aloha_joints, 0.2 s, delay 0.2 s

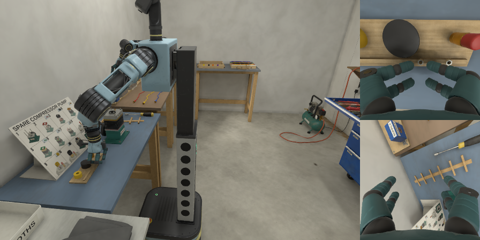R joints 81 90 -77 138 73 -83 -111, 403 -324 324, 36 -10 -93, -87 32 -37, 93, tips 18 -55 131, 19 55 131, -19 55 131, -19 -55 131. L joints 46 64 -95 111 -129 58 -27, 320 267 13, 0 0 -100, 7 -100 0, 20, tips 19 18 109, 19 -18 109, -19 -18 109, -19 18 109. Torso joints 824. Base. Camera -204 1111 667, 11 -90 -42, -99 -12 0
[0.796, 1.118, -1.651, 1.939, -2.250, 1.013, -0.464, 0.17, 0.019, 0.018, 0.109, 0.019, -0.018, 0.109, -0.019, -0.018, 0.109, -0.019, 0.018, 0.109, 1.408, 1.569, -1.342, 2.412, 1.277, -1.449, -1.939, 0.83, 0.018, -0.055, 0.131, 0.019, 0.055, 0.131, -0.019, 0.055, 0.131, -0.019, -0.055, 0.131, 0.824, 0.000, 0.000, 0.000]

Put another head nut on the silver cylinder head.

[0.786, 1.105, -1.654, 1.919, -2.262, 0.999, -0.461, 0.15, 0.019, 0.015, 0.109, 0.019, -0.015, 0.109, -0.019, -0.015, 0.109, -0.019, 0.016, 0.109, 1.408, 1.568, -1.341, 2.412, 1.277, -1.449, -1.938, 0.84, 0.018, -0.055, 0.131, 0.019, 0.055, 0.131, -0.019, 0.055, 0.131, -0.019, -0.055, 0.131, 0.824, 0.000, 0.000, 0.000]
